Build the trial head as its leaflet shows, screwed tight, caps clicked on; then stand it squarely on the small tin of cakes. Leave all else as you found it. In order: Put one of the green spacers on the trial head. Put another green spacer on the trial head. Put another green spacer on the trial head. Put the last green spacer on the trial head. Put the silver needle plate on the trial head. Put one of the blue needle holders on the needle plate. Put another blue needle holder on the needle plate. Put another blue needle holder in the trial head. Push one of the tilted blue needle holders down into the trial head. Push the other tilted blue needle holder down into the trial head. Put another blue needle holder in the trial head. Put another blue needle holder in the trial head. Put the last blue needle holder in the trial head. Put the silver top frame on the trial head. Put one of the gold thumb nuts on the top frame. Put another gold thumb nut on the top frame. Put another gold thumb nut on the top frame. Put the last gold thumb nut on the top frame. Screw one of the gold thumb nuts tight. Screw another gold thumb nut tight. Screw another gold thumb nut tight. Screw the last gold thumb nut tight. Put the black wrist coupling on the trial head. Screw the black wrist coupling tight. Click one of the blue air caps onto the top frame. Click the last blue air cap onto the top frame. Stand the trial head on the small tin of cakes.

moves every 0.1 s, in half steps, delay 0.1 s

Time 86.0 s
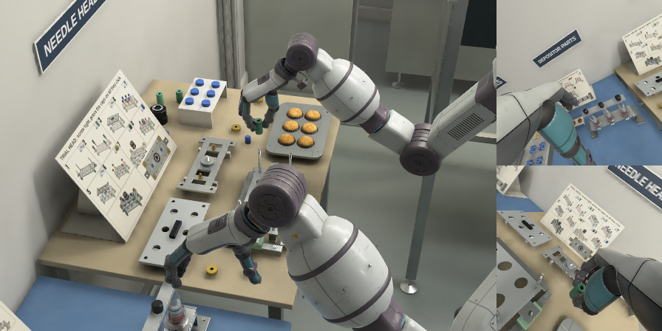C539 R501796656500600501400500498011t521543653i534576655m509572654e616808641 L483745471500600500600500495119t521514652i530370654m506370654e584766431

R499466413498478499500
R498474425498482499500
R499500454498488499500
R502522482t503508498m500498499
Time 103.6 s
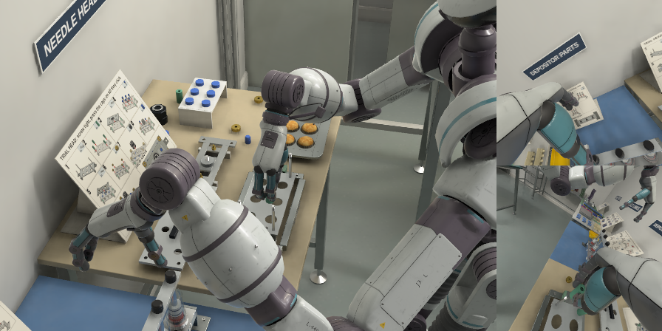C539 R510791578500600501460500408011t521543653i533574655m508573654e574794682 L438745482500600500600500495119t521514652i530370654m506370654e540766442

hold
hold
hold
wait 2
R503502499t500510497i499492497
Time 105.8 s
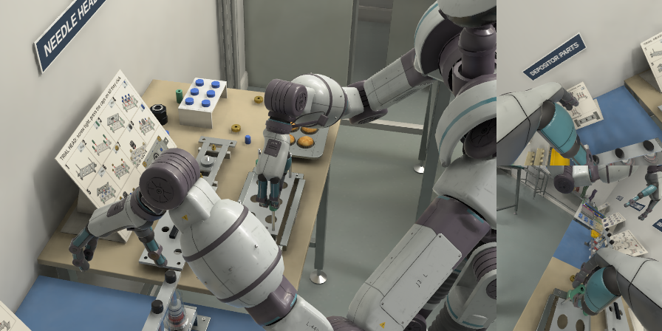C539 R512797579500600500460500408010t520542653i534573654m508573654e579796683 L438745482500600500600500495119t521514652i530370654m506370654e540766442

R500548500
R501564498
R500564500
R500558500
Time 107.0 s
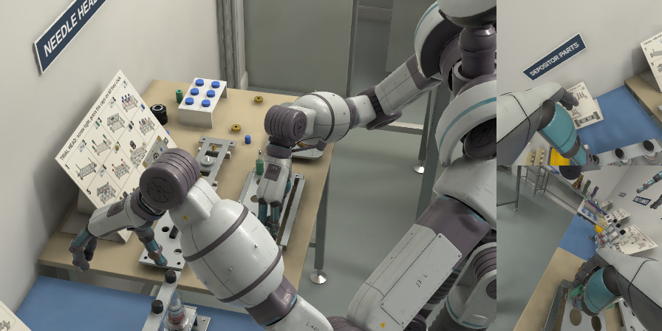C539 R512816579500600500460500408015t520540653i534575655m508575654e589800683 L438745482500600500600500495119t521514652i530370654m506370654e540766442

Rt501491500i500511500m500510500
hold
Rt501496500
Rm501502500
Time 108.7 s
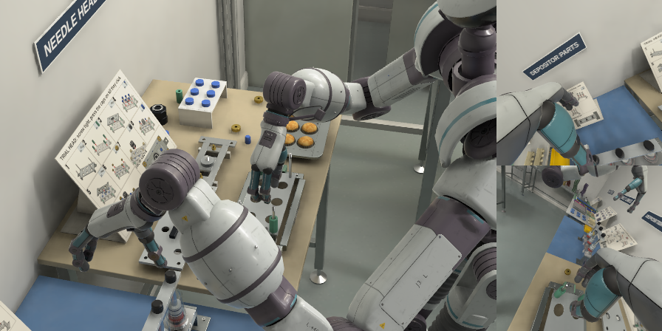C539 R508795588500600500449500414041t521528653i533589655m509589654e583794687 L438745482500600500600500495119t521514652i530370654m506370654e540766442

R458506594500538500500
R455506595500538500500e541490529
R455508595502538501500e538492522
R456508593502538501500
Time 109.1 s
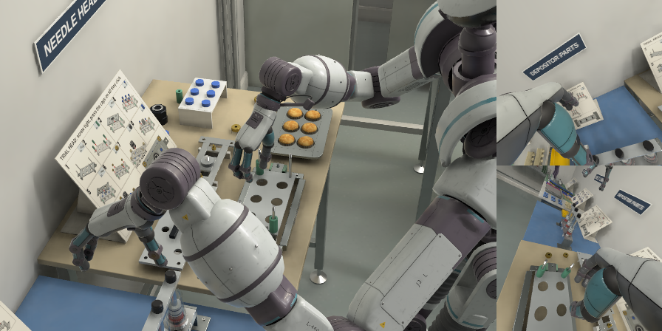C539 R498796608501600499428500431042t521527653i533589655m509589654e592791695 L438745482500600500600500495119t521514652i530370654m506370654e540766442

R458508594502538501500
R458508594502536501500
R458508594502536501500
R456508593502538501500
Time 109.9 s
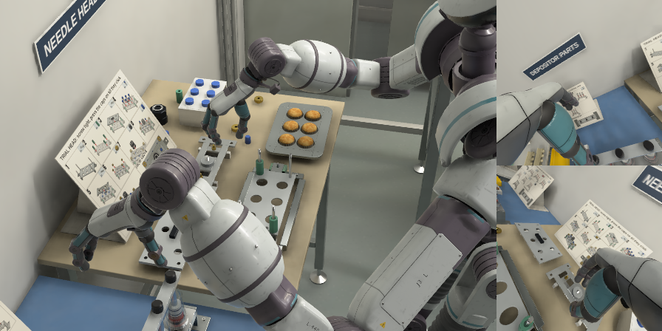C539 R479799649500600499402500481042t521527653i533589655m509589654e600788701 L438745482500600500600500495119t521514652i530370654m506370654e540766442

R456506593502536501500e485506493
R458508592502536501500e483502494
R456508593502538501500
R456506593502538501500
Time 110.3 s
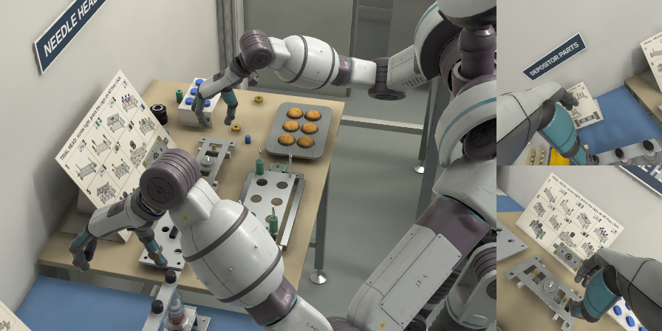C539 R470801669500600499400500508042t521527653i533589655m509589654e597788700 L438745482500600500600500495119t521514652i530370654m506370654e540766442

R456510593503538499500
R456508593503538499500
R455508592502538501500
R456508591502536501500
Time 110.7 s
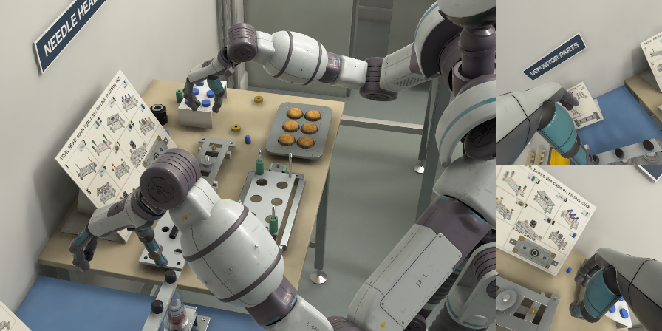C539 R460802690501600499407501536042t521527653i533589655m509589654e591787699 L438745482500600500600500495119t521514652i530370654m506370654e540766442

R456508591502536501500
R456508591502538501500
R456510591503538499500
R455510592503538499500
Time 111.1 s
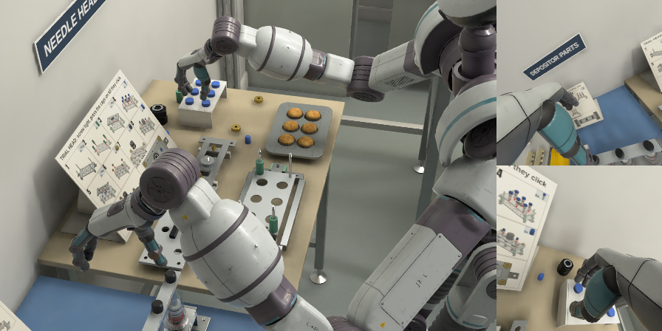C539 R450804710500600498420501561042t521527653i533589655m509589654e581785696 L438745482500600500600500495119t521514652i530370654m506370654e540766442

R455508592503536499500
R457508589504536500500
R458506583503534502500
R465506568503528502500
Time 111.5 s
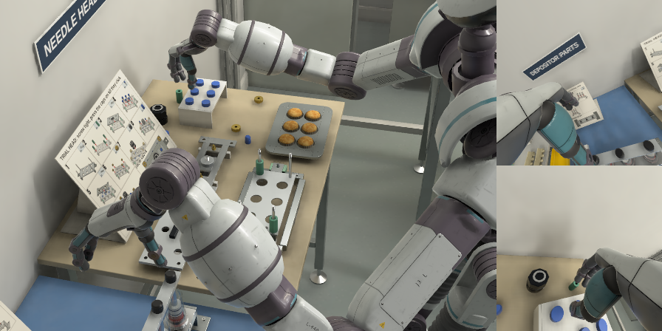C539 R441805731501600498440502580042t521527653i533589655m509589654e567780693 L438745482500600500600500495119t521514652i530370654m506370654e540766442

R472504551503522499500
R483504530503514499500
hold
hold
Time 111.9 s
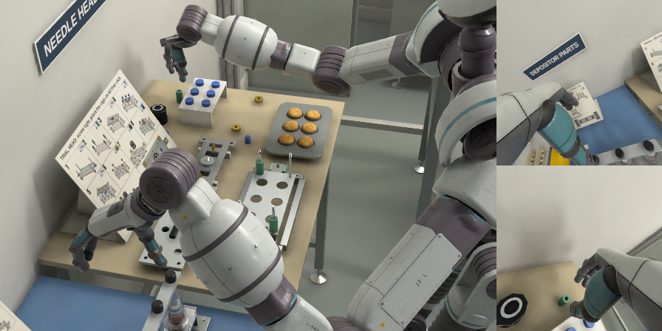C539 R435806743500600498455502589042t521527653i533589655m509589654e557774691 L438745482500600500600500495119t521514652i530370654m506370654e540766442

R498500499
hold
R498500499
hold
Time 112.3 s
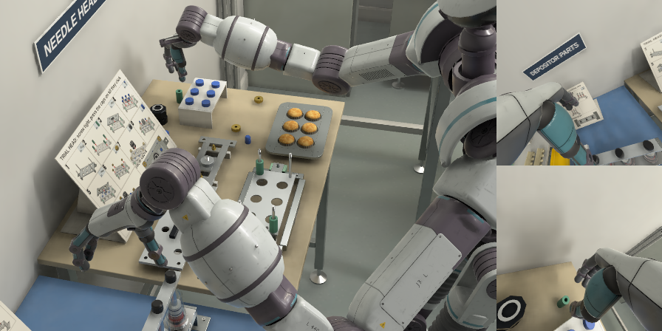C539 R435806743500600499455501589042t521527653i533589655m509589654e557774691 L438745482500600500600500495119t521514652i530370654m506370654e540766442

hold
hold
Re506490513
Re511480526
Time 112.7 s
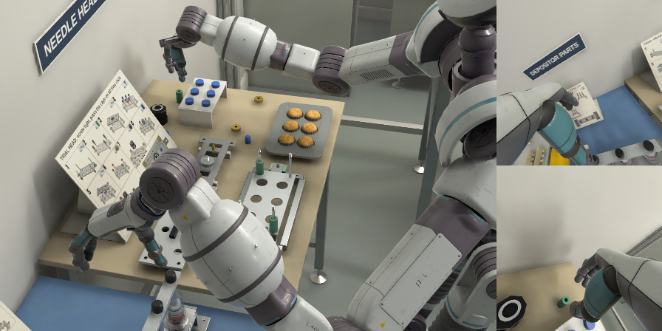C539 R435806743500600499455500589042t521527653i533589655m509589654e557774691 L438745482500600500600500495119t521514652i530370654m506370654e540766442

R499498502e514474533
Re513472532
Re510476525
hold
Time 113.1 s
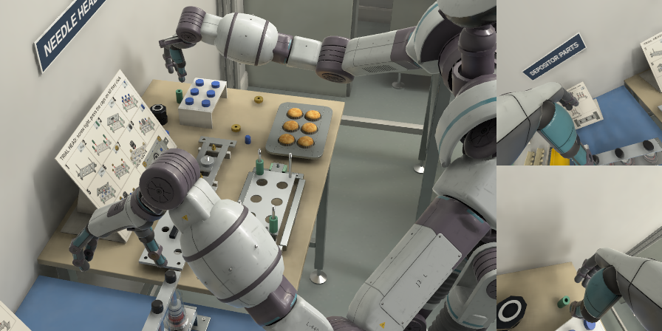C539 R435807743500600500455500589042t521527653i533589655m509589654e559769697 L438745482500600500600500495119t521514652i530370654m506370654e540766442

hold
hold
hold
R499514502
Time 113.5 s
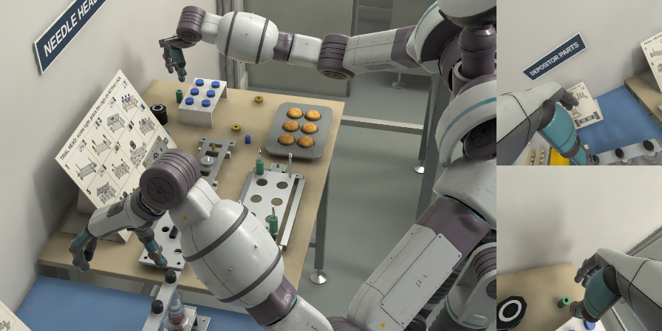C539 R435806743500600500455500589042t521527653i533589655m509589654e560767698 L438745482500600500600500495119t521514652i530370654m506370654e540766442

R497532501502500501500
R497550498
R497560498
R497562498
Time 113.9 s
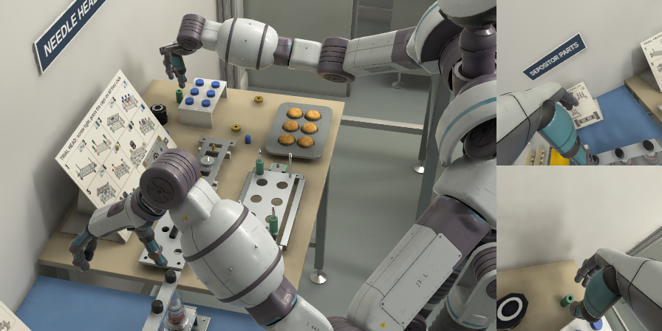C539 R434814743500600500455500589042t521527653i533589655m509589654e560769697 L438745482500600500600500495119t521514652i530370654m506370654e540766442

R498556499t500502500i500498500m500498500
R497542501t500506500i500494500m500495500
R500530500t500509500i500491500m500492500
R501516498t500510500i500490500m500490500
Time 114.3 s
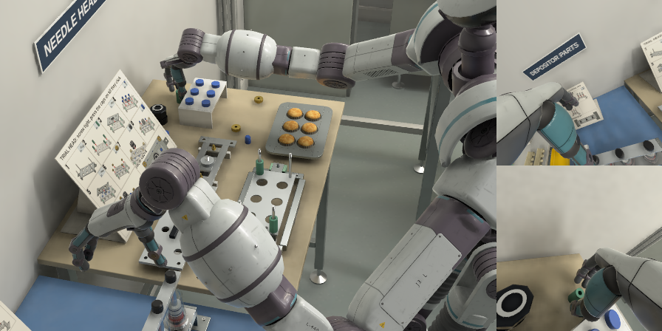C539 R434825743500600500455500589035t521530653i533585655m509586654e559772694 L438745482500600500600500495119t521514652i530370654m506370654e540766442

Rt500511500i500489500m500489500
Rt500509500i500494500m500490500
R500500500t500503500i500494500m500495500
Rt500501499i500498499m500499499
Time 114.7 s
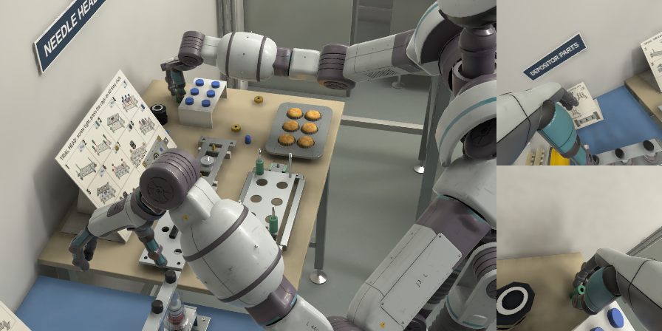C539 R434826743500600500455500589014t521541654i534575655m509575655e560773694 L438745482500600500600500495119t521514652i530370654m506370654e540766442

R500502500t501505498i500497499m499498498
Rt501511496i499496498m499496497
Rt501510497m499496498
R500496500t500507498m500497499
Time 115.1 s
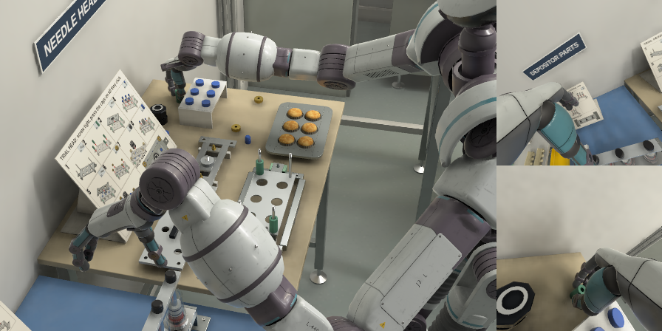C539 R434826743500600500455500589011t522542652i534573654m509574654e560773693 L438745482500600500600500495119t521514652i530370654m506370654e540766442

R500474500t500506499
R500450500
R503426499500498500500m500496499e505478522
R507416493500494500500e510476528
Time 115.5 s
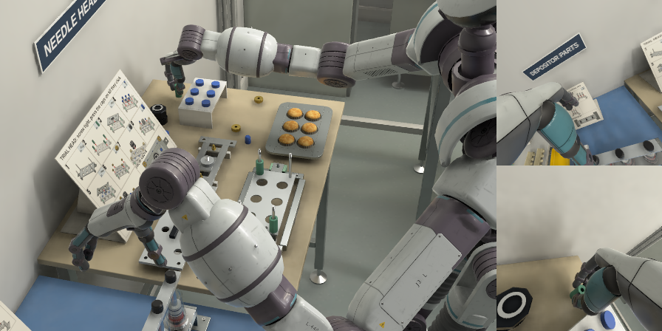C539 R434819743499600500455499589012t522542653i533573654m509575654e560772695 L438745482500600500600500495119t521514652i530370654m506370654e540766442

R516426482500486500500
R528448468498476499500t500508497
R537470457498468499500t500510497i499495499m500496498
R540478452500464500500m500495498
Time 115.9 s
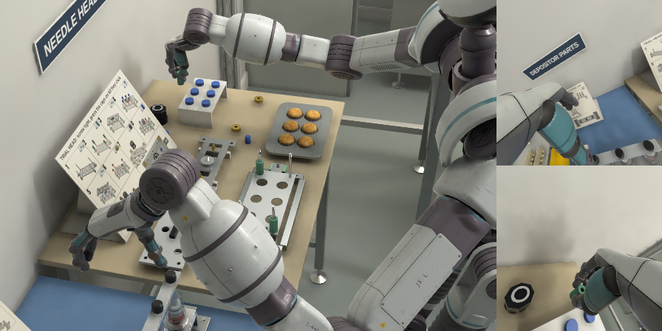C539 R438805738499600501443499582011t522542653i533573654m509574654e566769701 L438745482500600500600500495119t521514652i530370654m506370654e540766442

R543484449498462499500
R544484447498460499500
R544486447498460499500
R544486447498462499500
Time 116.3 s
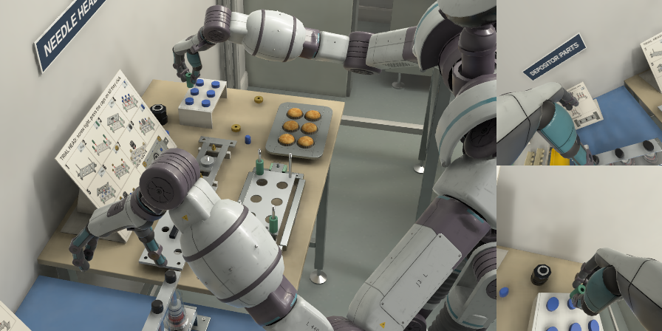C539 R448802726499600502422498563011t521542653i533573655m509574654e580770708 L438745482500600501600500495119t521514652i530370654m506370654e540766442

R544486447498462499500
R544486447498460499500e555478533
R543486449498460499500
R542484446497462498500
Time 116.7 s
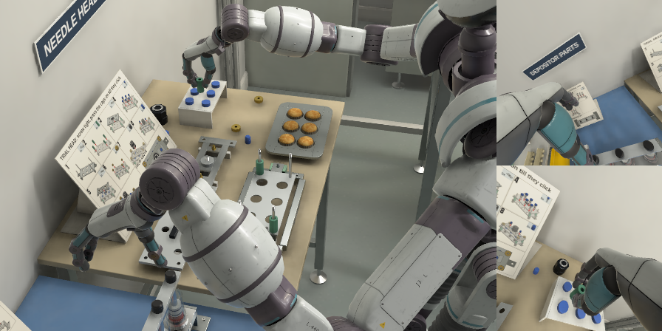C539 R457799715499600502407499538011t521542653i533573655m509574654e593768715 L438745482500600501600500495119t521514652i530370654m506370654e540766442

R542486446496462500500
R544486447498460499500
R544486447498460499500
R542486446498460499500
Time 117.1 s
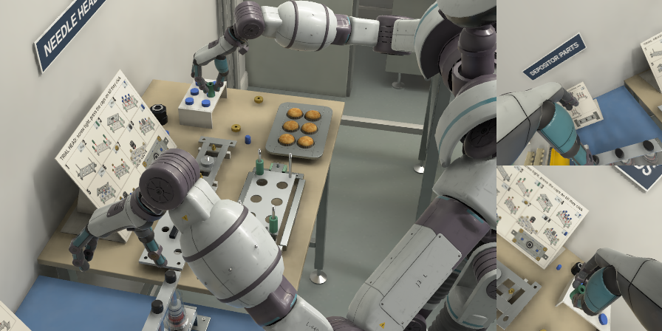C539 R467796703499600502400499510011t521542653i533573655m509574654e603763721 L438745482500600501600500495119t521514652i530370654m506370654e540766442

R544486447498462499500
R542486446497462498500
R542490446497460498500
R543492449498460499500
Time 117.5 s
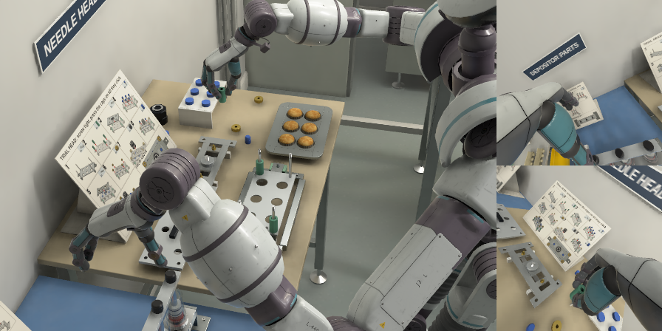C539 R475793693499600501401500485011t521542653i533573655m509574654e610757725 L438745482500600500600500495119t521514652i530370654m506370654e540766442

R544494447498462499500
R542498446498462499500
R542500446498460499500
R542500446498460499500
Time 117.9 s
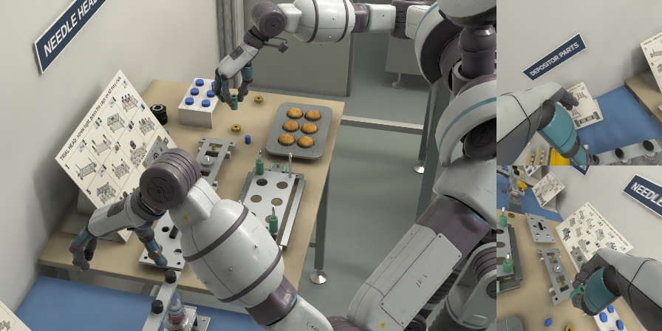C539 R484792681499600501410500457011t521542653i533573655m509574654e614752727 L438745482500600500600500495119t521514652i530370654m506370654e540766442

R543500449498462499500
R542502446499462497500
R542500446499460497500
R542500446498460499500
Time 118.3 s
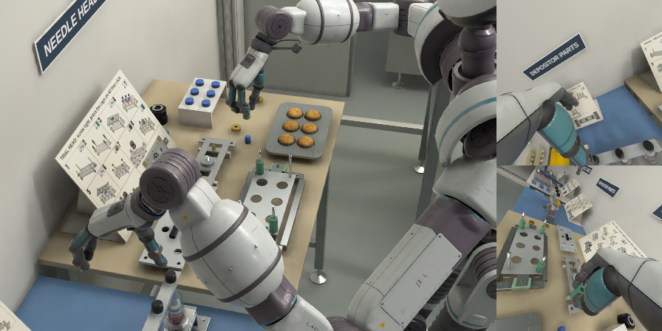C539 R495792668499600501429500430011t521542653i533573655m509574654e616751728 L438745482500600500600500495119t521514652i530370654m506370654e540766442

R542502446498462499500
R542502446499462497500
R542500446499462497500
R542500446498460499500t499509497
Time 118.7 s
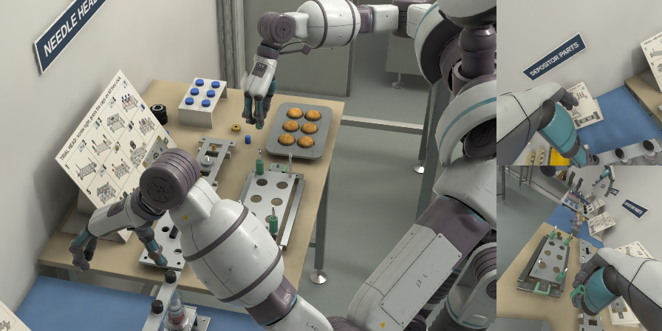C539 R504791656499600501451500413011t521542653i533573655m509574654e615752727 L438745482500600500600500495119t521514652i530370654m506370654e540766442

R542502446498460499500
R542500446501462498500
R542502446501462498500
R542502446499462497500
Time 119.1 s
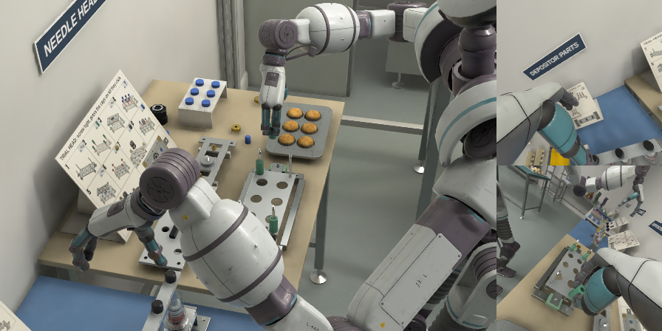C539 R514791645499600501479501402011t521542652i533573655m509574654e612754726 L438745482500600500600500495119t521514652i530370654m506370654e540766442

R541502448499462497500
R539500451498464499500e473532480
R529500462498472499500
R520500473501482498500
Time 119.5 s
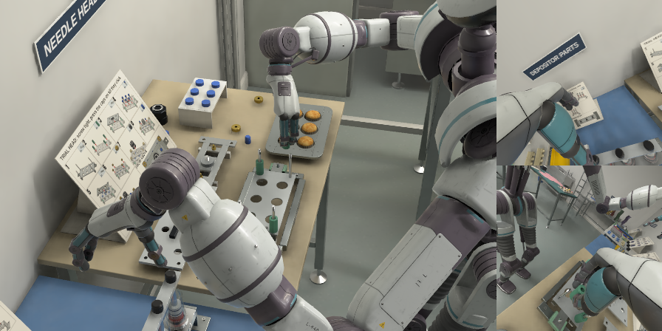C539 R522792634499600500506500400011t521542652i533573655m509574654e607760723 L438745482500600500600500495119t521514652i530370654m506370654e540766442

R510500485501490498500t500507498i500496498m500496498
R503500495t500505499i500497499
hold
hold
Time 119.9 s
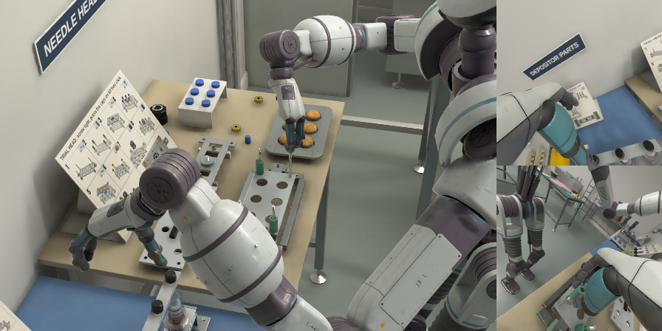C539 R524791632500600501512501401012t521541653i534572654m509574654e604762721 L438745482500600500600500495119t521514652i530370654m506370654e540766442

Rt500507498i499498499m500497499
hold
hold
R501502498
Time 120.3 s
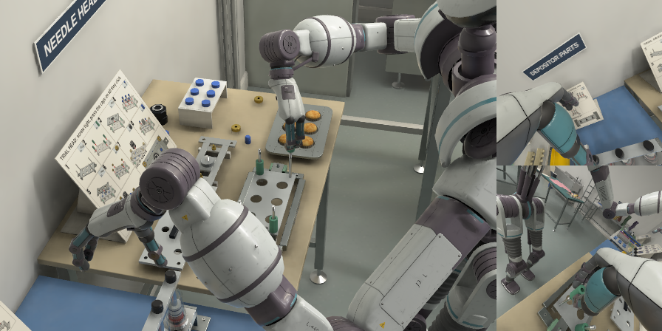C539 R524791632500600500512500401012t521542653i534573654m509574654e604762721 L438745482500600500600500495119t521514652i530370654m506370654e540766442

R504506498
R504508498
R503508499
R503508499
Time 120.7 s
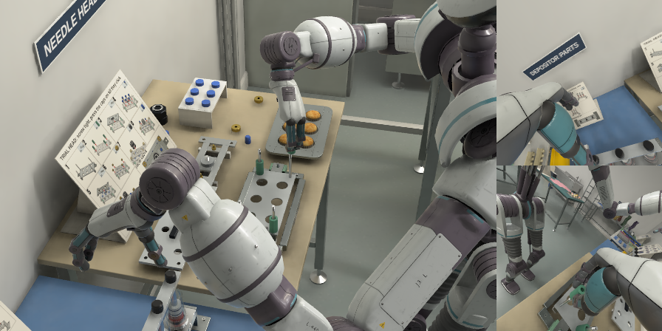C539 R525793631500600500512500401012t521542653i533573654m509574654e604762721 L438745482500600500600500495119t521514652i530370654m506370654e540766442

R503510499
R500510500
R500510500
R500500500i499497499m499496498
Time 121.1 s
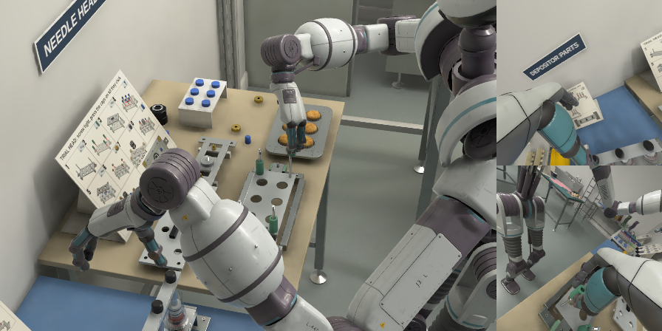C539 R525794631500600500512500401011t521542653i533573654m509574654e605763721 L438745482500600500600500495119t521514652i530370654m506370654e540766442

Rt501507498i499496499
hold
hold
hold
